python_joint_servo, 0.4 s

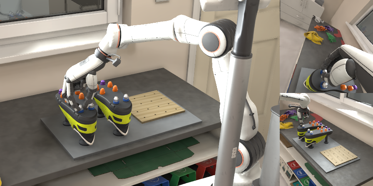R joints -24 14 94 19 60 -82, 559 349 183, -1 0 -100, 31 95 0, 8, tips 21 54 176, 35 82 178, 9 84 176, -14 57 91, -30 56 82. Torso joints 395. Base. Camera -889 861 981, 80 -41 -44, -44 -89 4
arm.servo_j([-0.422, 0.245, 1.648, 0.338, 1.041, -1.424])
arm.gripper.move(0.008)
arm.move_thumb(0.021, 0.054, 0.176)
arm.move_index(0.035, 0.082, 0.178)
arm.move_middle(0.009, 0.084, 0.176)
arm.move_ring(-0.014, 0.057, 0.091)
arm.move_little(-0.030, 0.056, 0.082)
torso.move(0.395)
base.move(0.000, 0.000, 0.000)

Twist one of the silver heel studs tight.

arm.servo_j([-0.506, 0.138, 1.784, 0.148, 0.734, -0.733])
arm.gripper.move(0.000)
arm.move_thumb(0.026, 0.081, 0.166)
arm.move_index(0.031, 0.067, 0.172)
arm.move_middle(0.009, 0.075, 0.172)
arm.move_ring(-0.014, 0.058, 0.084)
arm.move_little(-0.029, 0.057, 0.077)
